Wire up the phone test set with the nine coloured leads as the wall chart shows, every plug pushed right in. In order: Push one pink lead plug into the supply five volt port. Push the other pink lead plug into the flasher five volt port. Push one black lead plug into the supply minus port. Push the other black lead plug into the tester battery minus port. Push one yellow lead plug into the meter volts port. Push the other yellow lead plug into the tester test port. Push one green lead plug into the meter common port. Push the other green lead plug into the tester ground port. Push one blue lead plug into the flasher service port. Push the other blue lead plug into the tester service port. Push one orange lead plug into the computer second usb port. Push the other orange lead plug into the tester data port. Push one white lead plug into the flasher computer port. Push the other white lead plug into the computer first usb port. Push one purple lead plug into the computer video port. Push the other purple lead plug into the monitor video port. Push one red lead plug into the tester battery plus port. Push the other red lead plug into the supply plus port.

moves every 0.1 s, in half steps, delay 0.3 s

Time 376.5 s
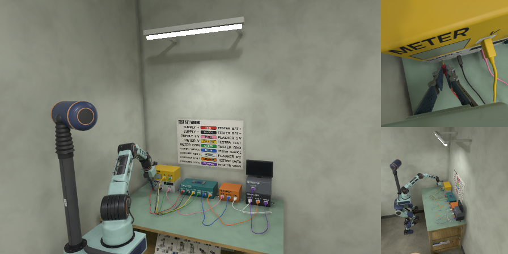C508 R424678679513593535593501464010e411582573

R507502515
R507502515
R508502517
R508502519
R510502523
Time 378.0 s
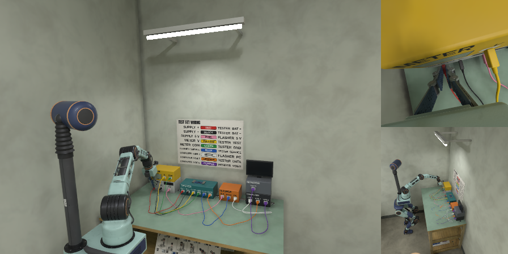C508 R426678682512593535593501464010e412585575

hold
hold
R502500499500500500510
hold
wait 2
R496496498
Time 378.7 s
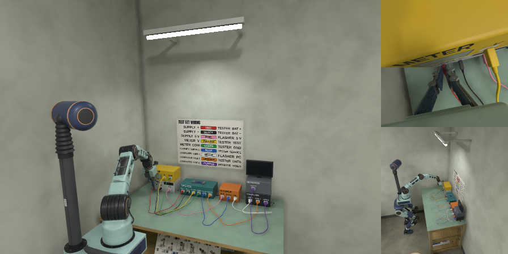C508 R426678682512593536593501464010e412585574

R493480488
R491458472
R491436446498500501500
R493428422494500502503
R498430403490500503500
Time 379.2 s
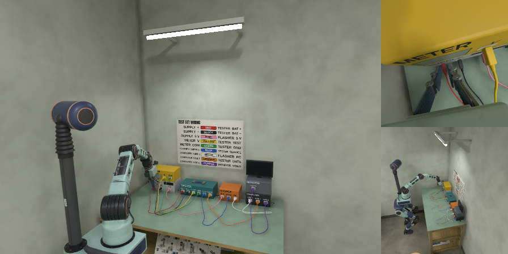C508 R425676680513593536593501464020e411579571

R502438392488500504525
R506440387488502504500
R507440388485502504540
R506442387485500504540
R507442385485500504540
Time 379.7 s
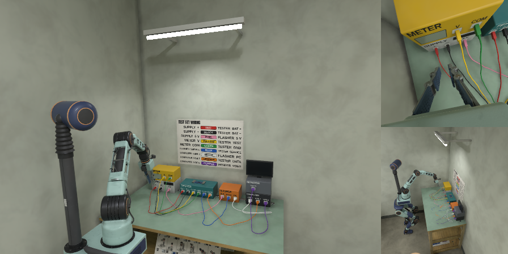C508 R424657657510595531593502464034e412556551

R507442388485500504540
R507448401485500504540
R505462428490500503540
R502476453492500503527
R502488476
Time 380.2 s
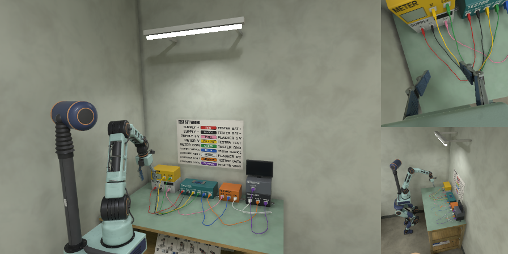C508 R425643630508597522593501464097e414543532

hold
hold
R501502502499500498500
R500500500
hold
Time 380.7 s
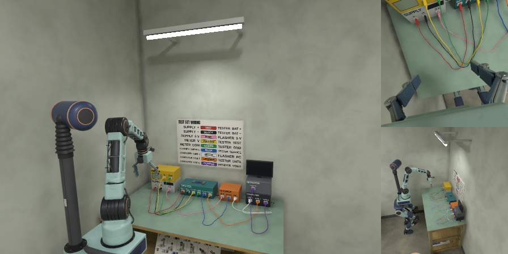C508 R426637618505598517593501464138e415539523

hold
hold
hold
hold
hold
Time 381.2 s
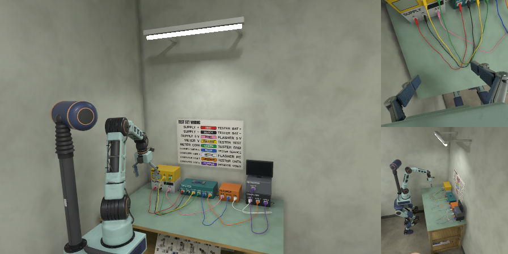C508 R426637618506598517593500464138e415539523

hold
hold
hold
hold
hold
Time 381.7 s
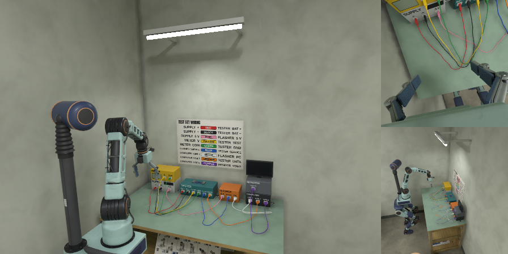C508 R426637618506598517593500464138e415539523

done
